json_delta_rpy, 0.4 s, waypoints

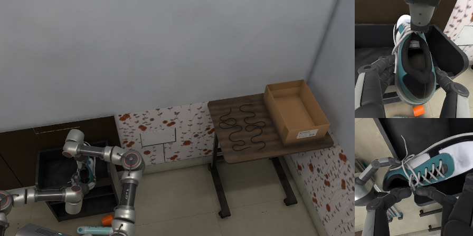R 644 -206 542, -2 0 -100, 87 -49 -2, 7, tips 0 -13 128, 23 102 129, 0 12 131, -23 102 129. L 603 -184 470, 84 -34 -43, -38 -93 -1, 75, tips 0 48 145, 23 -42 147, 0 -44 147, -23 -47 147. Base. Camera -541 -318 2212, 60 -22 -77, -36 -93 -2

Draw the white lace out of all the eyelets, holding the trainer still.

{"right": {"position": {"x": 0.2, "y": 4.5, "z": -10.2}, "rotation": {"roll": 0.0, "pitch": 0.0, "yaw": 3.2}, "thumb": {"thumb_x": 0.0, "thumb_y": 0.0, "thumb_z": 0.2}, "index": {"index_x": 0.0, "index_y": 0.2, "index_z": 0.1}, "middle": {"middle_x": 0.0, "middle_y": 0.3, "middle_z": 0.2}, "ring": {"ring_x": 0.0, "ring_y": 0.2, "ring_z": 0.1}}, "left": {"position": {"x": 0.5, "y": -0.2, "z": -0.3}, "rotation": {"roll": 0.1, "pitch": 0.0, "yaw": 0.0}, "grip": 0.48, "thumb": {"thumb_x": 0.0, "thumb_y": -24.5, "thumb_z": -2.8}, "index": {"index_x": 0.0, "index_y": 14.9, "index_z": -1.3}, "middle": {"middle_x": 0.0, "middle_y": 15.2, "middle_z": -1.2}, "ring": {"ring_x": 0.0, "ring_y": 12.4, "ring_z": -0.2}}}
